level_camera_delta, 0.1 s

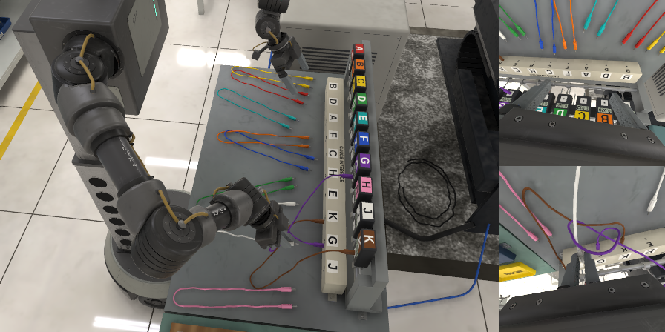R 103 1051 525, 50 86 -5, 11 -1 99, 11. L 163 951 1045, 51 84 -19, 35 0 94, 110. Base. Camera 1178, 0 81 59, 100 -1 0

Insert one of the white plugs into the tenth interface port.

R531548493500500500495 L501501500500500500500
